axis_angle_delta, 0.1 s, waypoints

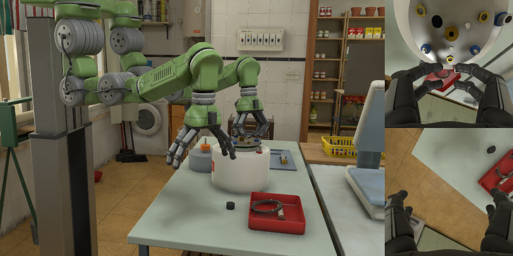R 506 -376 228, 0 1 -100, 75 66 0, 126, tips 19 -85 140, 18 85 140, -18 85 140, -18 -85 140. L 623 5 203, 11 -16 -98, 82 57 0, 20, tips 19 18 131, 18 -18 131, -18 -18 131, -18 18 130. Base. Camera 646 -1235 503, -19 96 -21, 98 19 1

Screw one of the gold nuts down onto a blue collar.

right rotation: -0.53 -0.73 0.43 0.5; thumb: 0.0 0.0 0.0; index: 0.0 0.0 0.0; middle: 0.0 0.0 0.0; ring: 0.0 0.0 0.1
left position: 0.2 0.0 -1.6; rotation: 0.21 0.97 -0.08 0.4; gripper: 2.0; thumb: 0.0 0.1 -0.1; index: 0.0 -0.1 0.0; middle: 0.0 0.0 0.0; ring: 0.0 0.0 0.0
base: 0.1 -0.1 0.0
